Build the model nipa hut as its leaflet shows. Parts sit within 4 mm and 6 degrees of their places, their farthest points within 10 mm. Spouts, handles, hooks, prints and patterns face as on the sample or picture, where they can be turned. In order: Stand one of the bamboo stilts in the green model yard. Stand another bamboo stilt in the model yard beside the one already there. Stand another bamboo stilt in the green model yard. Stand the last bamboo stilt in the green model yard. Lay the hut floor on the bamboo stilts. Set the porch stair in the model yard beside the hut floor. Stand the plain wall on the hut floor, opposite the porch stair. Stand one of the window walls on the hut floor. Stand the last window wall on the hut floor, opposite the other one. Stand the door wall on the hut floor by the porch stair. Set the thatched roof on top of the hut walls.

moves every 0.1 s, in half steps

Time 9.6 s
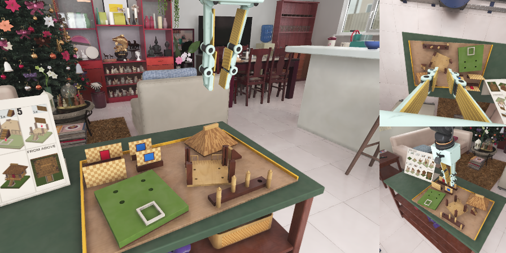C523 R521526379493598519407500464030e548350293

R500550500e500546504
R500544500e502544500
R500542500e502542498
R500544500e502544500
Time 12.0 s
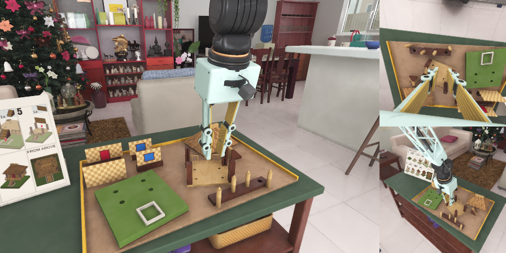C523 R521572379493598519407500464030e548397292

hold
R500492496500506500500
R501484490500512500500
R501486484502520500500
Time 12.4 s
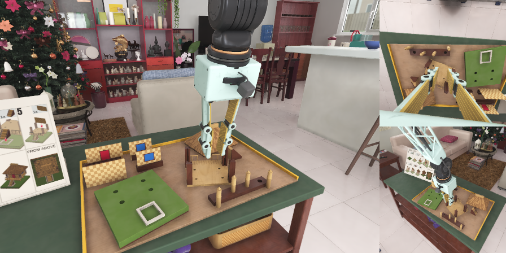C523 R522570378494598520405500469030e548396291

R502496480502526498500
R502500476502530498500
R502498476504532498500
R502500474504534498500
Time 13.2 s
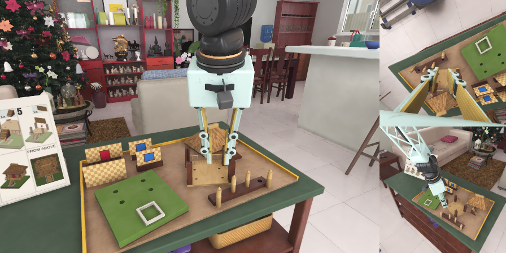C523 R523570367506596526402502518030e543392282

R502514476506534500500
R502518478506532500500
R502520476506530500500
R500532480506526500500
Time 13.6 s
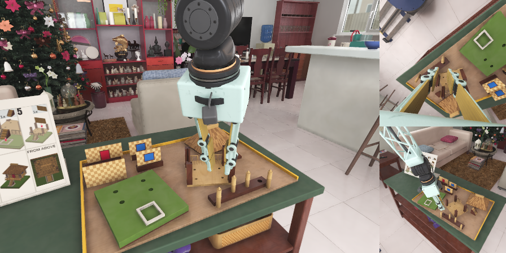C523 R523574362512595529408500539030e539393282

R501544484504520500500
R499540490
R500522498500504500500
R502508500
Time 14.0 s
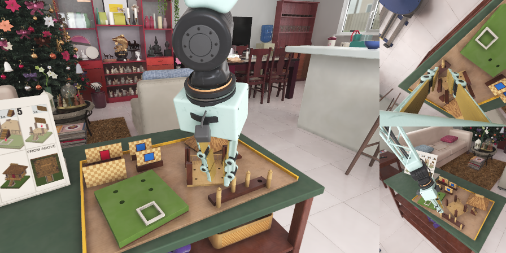C523 R523580361514595529411500545030e535396286

hold
hold
hold
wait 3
R500504498
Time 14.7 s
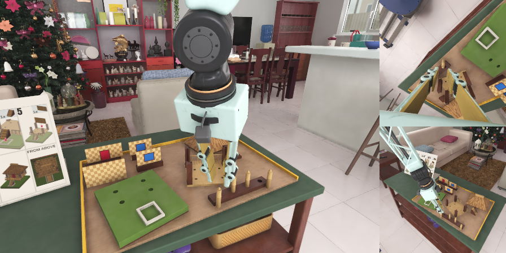C523 R523581361514595529411500545030e535396286

R500512498
R500528498
R500544500
R500552500
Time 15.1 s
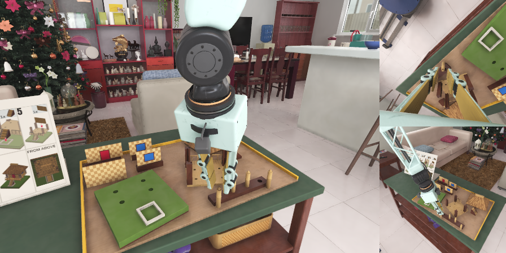C523 R523587360514595529411500545030e533399290

R500548500
R500532500
R500518500
R500506500
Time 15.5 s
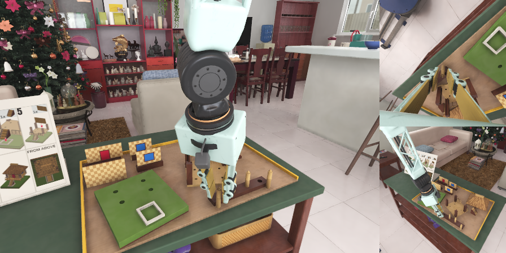C523 R523594360514595529411500545030e530404296

hold
hold
R500500500500500500470
hold
hold
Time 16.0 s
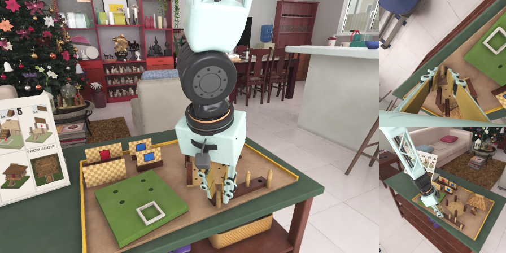C523 R523594360514595529411500545027e530404296

hold
hold
hold
hold
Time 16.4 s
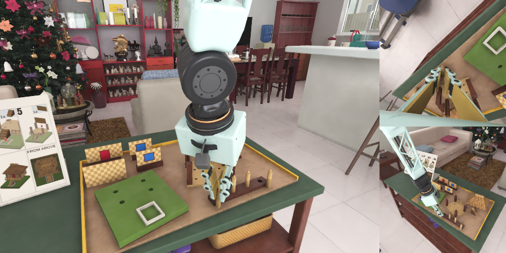C523 R523594360514595529411500545011e530404296

hold
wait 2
R500492500
R500482500
R500462500
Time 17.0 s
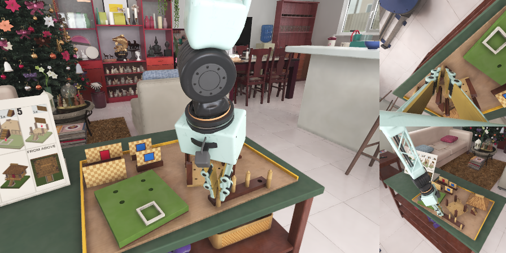C523 R523592360514595529411500545011e531403295

R498450500
R484456501500498500500
R464472505500496500500
R437488509500492498500
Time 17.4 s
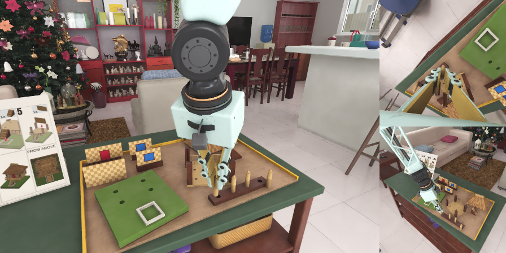C523 R520584361514595529410499544011e533398288

R411494511500488498500
R395500514500486500500
R391502517500486502500
R389500517500484504500
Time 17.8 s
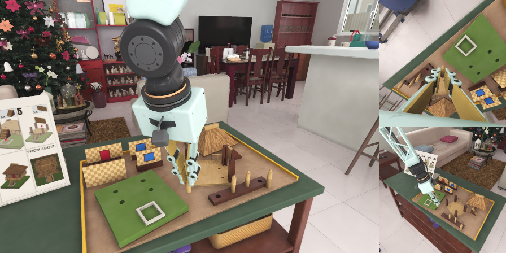C523 R500583363513595530407502536011e522402287

R389500517500484504500
R389500517500484504500
R389500517500484504500
R389500517502484504500
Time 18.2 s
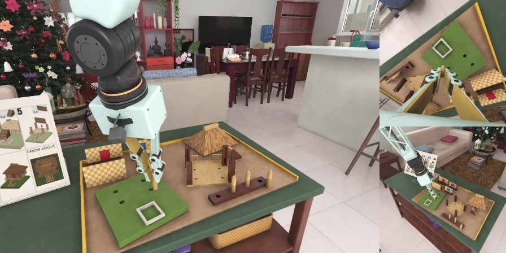C523 R477583367510595530404502526011e511406288

R391500517502484504500
R397500516502486504500
R407502516502486504500
R433506511502490504500
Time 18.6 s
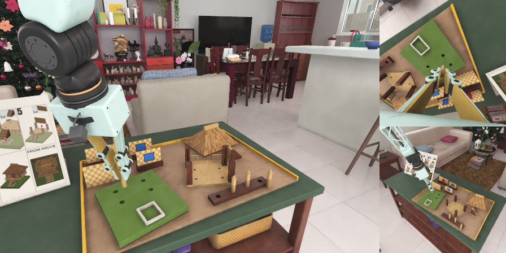C523 R456583369507595531401502517011e501412288

R461512509502494504500
R484516505
R496512502
R502508500
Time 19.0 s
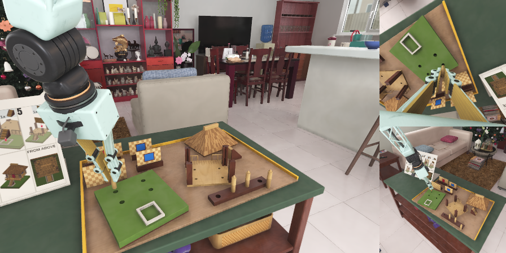C523 R451585371505595532401500514011e498414289

R500504500
hold
hold
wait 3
R502502500
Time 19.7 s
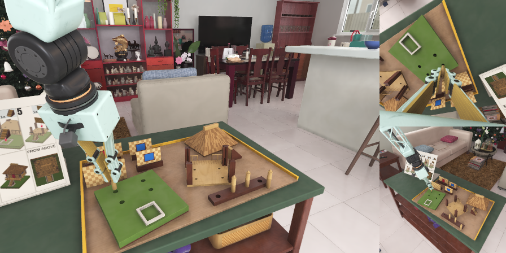C523 R451586371505595532401500514011e498414289

R502506500498498500500
R502510500
R500512500
R500514500
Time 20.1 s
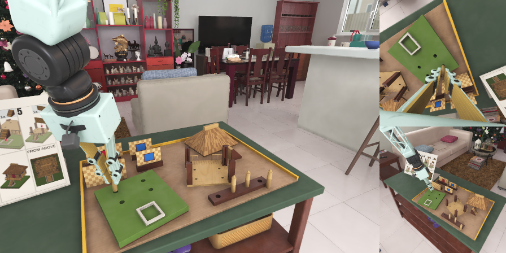C523 R451587371504595531401500514011e498415290

R500514500
R500514500
R500512500
R500518500
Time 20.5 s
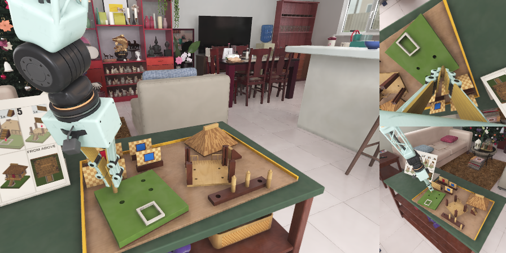C523 R451590371504595532401500514011e497417291

R500522500
R500526500
R500526500
R500524500
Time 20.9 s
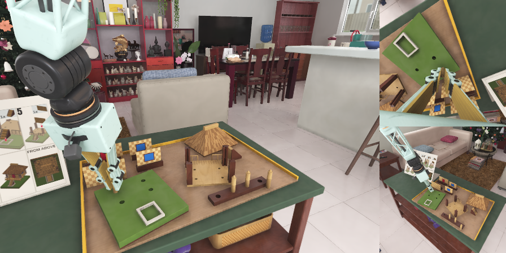C523 R451593371504594533401500514011e495418292

R500526500
hold
hold
hold
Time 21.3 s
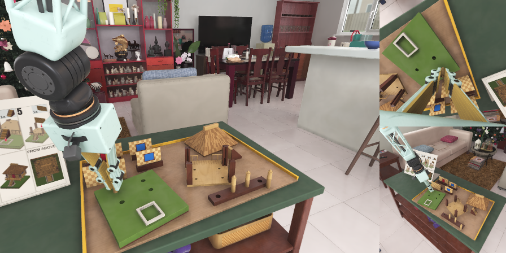C523 R451593371504594533401500513011e495418292

R500514500
R500502500498500500514
R500500500498500500500
hold
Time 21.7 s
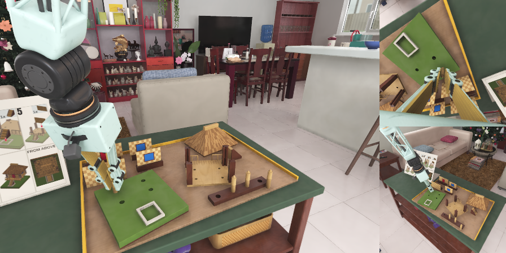C523 R451593371505595532401500514015e495418292

hold
hold
hold
R500490500500500500504
R502476500
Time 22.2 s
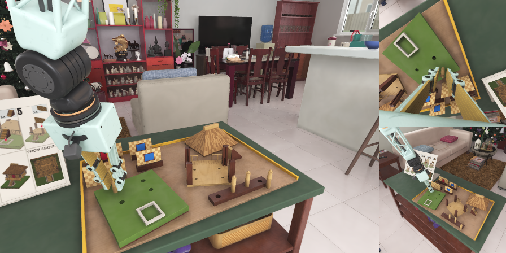C523 R451592371504595532401500513027e496418292

R502450500
R508434501500502500500
R530440502500504500500
R556464503498508500500
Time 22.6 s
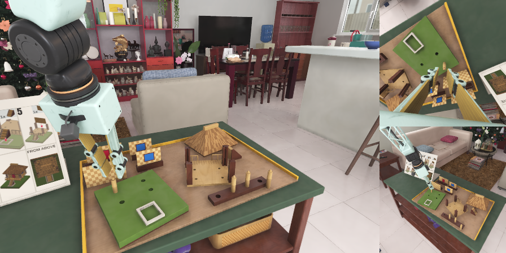C523 R453581371504595532401499515029e501411287

R587486503498514500500
R607494503498516500500
R617500503500516498500
R619502504500518498500
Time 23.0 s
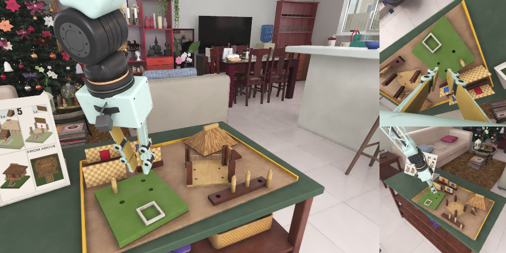C523 R474579371506595531403499524029e512406288

R617500505500518498500
R619500504498518496500
R619500504500518496500
R617500505500518496500
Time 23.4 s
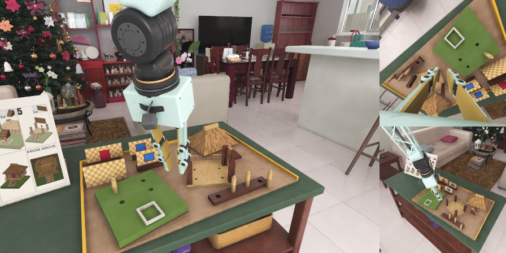C523 R495579372509595530406499534029e524402289

R619500502500518496500
R617502505500518496500
R615500503500518496500
R609500503502516496500
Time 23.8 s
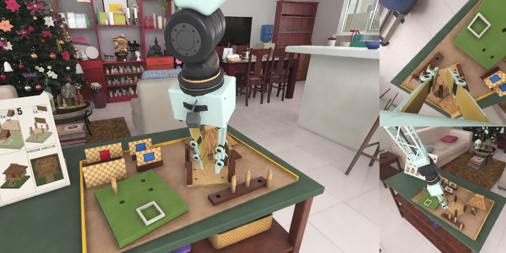C523 R521579373513595528412498547029e536399291

R587504503502514496500
R560510503500510496500
R528516504
R510518501
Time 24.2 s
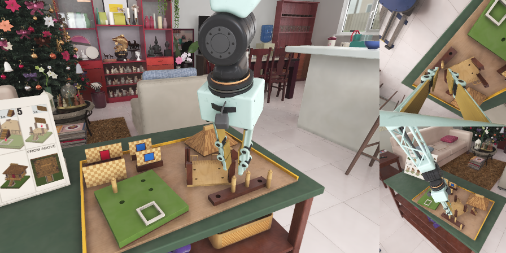C523 R535581373515595527415499552029e542399294

hold
R498504500
hold
hold
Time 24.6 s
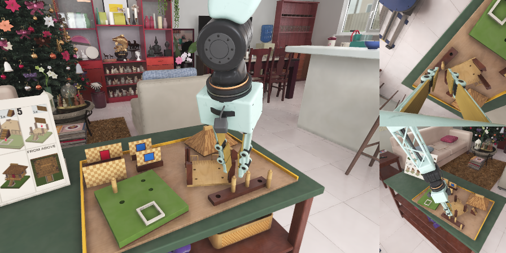C523 R535583373517595527415500553029e541400295

hold
hold
hold
R502504500
R502510500
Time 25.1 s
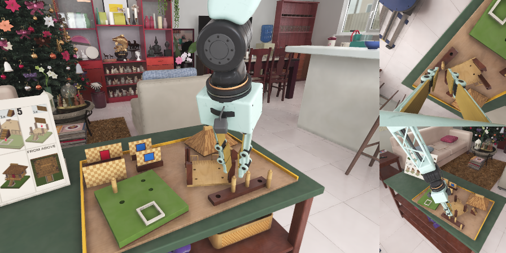C523 R535583373517595527415500553029e541400295

R502524500500502500500
R500536500
R500546500
R500542498
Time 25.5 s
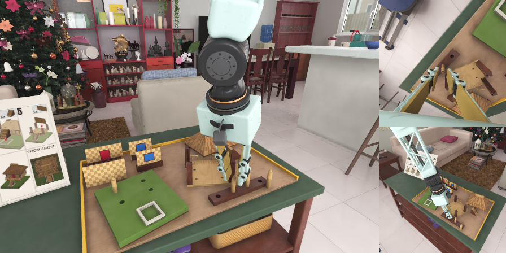C523 R535591373517595527415500553029e539404300

R500530498
R500516500
R500506500
hold
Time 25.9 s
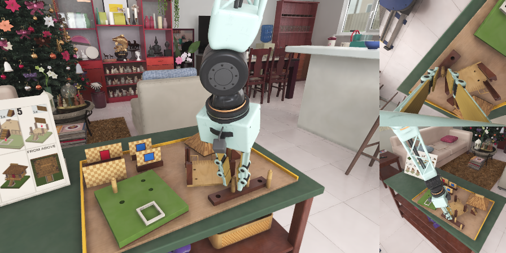C523 R535594373517595527415500553029e538407303

R500500500500500500471
hold
hold
hold
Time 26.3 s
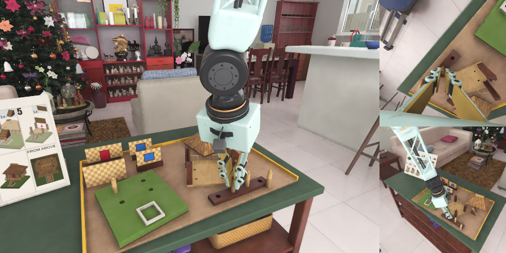C523 R535594373517595527415500553012e538407303

hold
hold
hold
hold
R500490500
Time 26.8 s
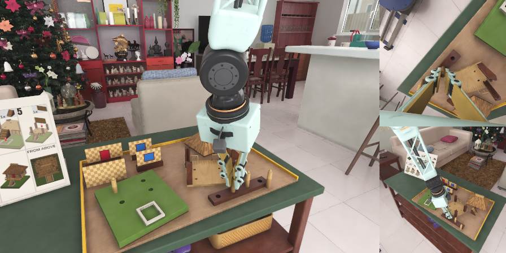C523 R535594373517595527415500553011e538407303

R500480500
R500460498
R496450498500498500500
R480456496500496500500
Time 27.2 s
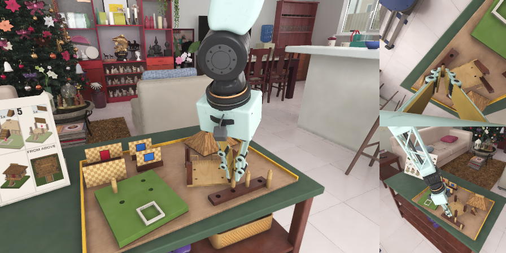C523 R535585373517595528415499552011e540402298

R459474493500494500500
R429490490500490498500
R403496486500486500500
R388500483498482500500
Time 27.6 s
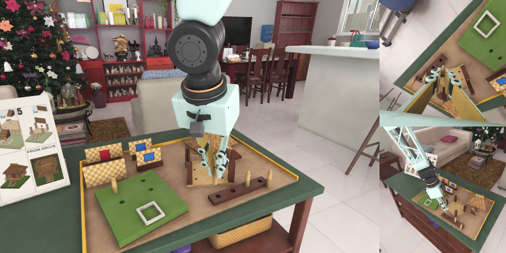C523 R519583370516594529411501546011e534401293

R386502481498482502500
R386502479498480504500
R386502481498480504500
R386502481498480504500
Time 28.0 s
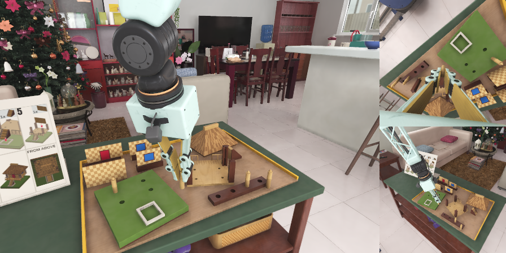C523 R496583367512595530406501534011e522403289

R384502481500482504500
R386502479500482504500
R386500481500480504500
R392500483500482504500
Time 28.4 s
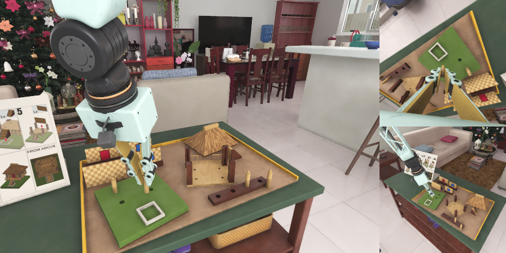C523 R472583363508595532402501522011e510405285

R400502484500484504500
R427508488500488502500
R455514494500492502500
R480518498500494504500
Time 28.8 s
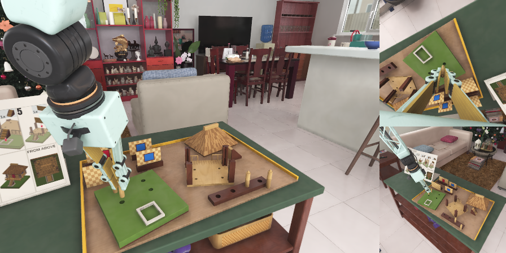C523 R459585360506594532401501515011e502408283

R494516500
hold
hold
hold
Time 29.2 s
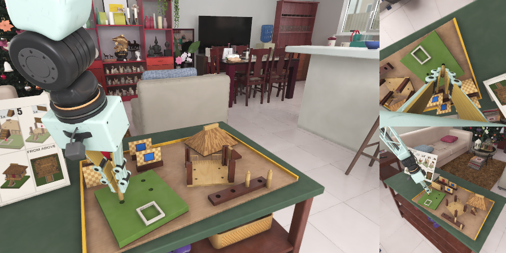C523 R459586360504594533401500514011e502409284

R500500500
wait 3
R500502500498502500500
R500506500
R500510500
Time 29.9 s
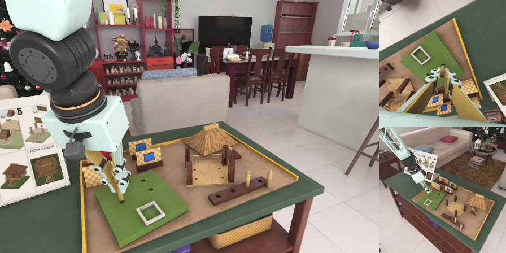C523 R459587360504595532401500515011e501410285

R500512500
R500512500
R500514500
R500514500
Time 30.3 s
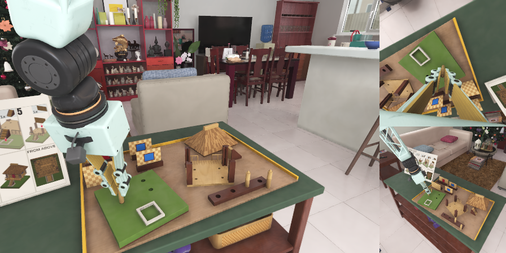C523 R459589360504595532401500515011e500411286

R500514500
R500518500
R500524500
R500528500
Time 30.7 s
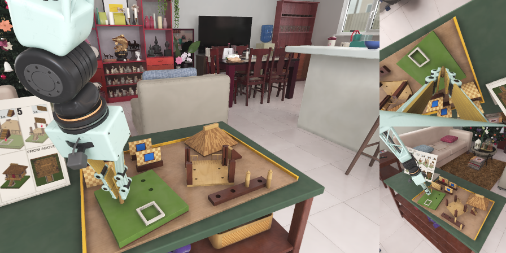C523 R459592360505595532401500515011e499413287

R500526500
R500522498
R500524500
hold
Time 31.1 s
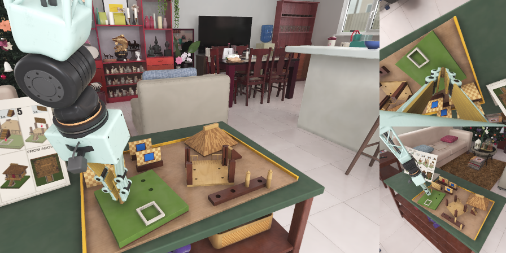C523 R459593360505594533401500515011e498413288

R502526500
hold
hold
R500514500
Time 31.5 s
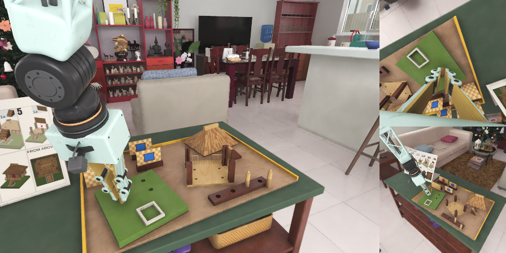C523 R459593360505594533401500515011e498413287

R500504500498500500514
R500500498
R500500498498500500500
hold
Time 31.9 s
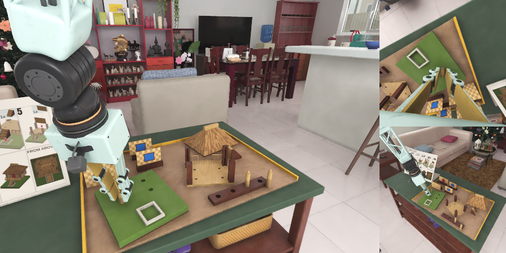C523 R458593360505595532401500514026e498413287

hold
hold
hold
R500490502500500500504
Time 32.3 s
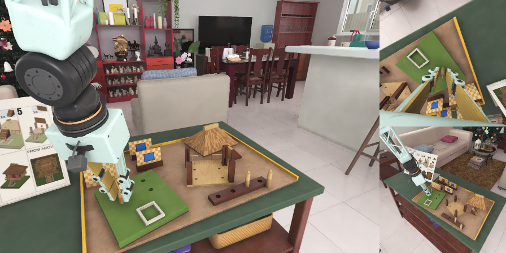C523 R459593360505595531401500515025e498413287

R502478502
R502452500
R506436502498498500500
R524440504496492498500
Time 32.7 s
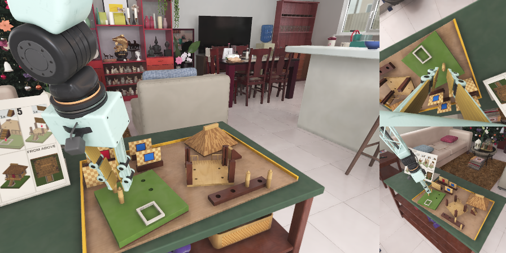C523 R460582361504595531401500513029e503408284

R547460510492484497500
R572484516490476497500
R588494519488470497500
R594502519490468499500
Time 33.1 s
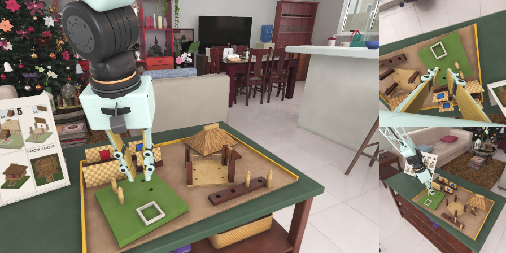C523 R475579364501597525400502495029e514403285

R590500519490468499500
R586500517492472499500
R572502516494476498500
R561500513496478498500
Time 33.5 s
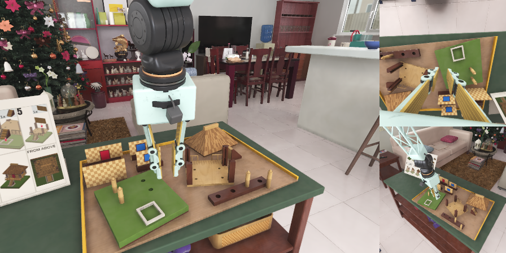C523 R491579367496598520403501476029e527401289

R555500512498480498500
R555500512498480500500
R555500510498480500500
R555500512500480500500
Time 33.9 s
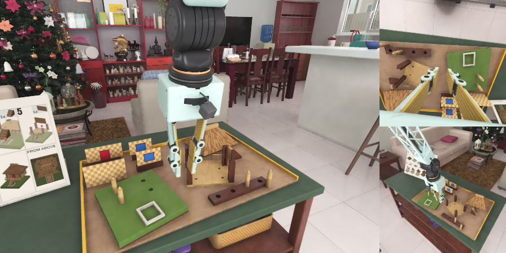C523 R502579369492598518408499462029e535400292

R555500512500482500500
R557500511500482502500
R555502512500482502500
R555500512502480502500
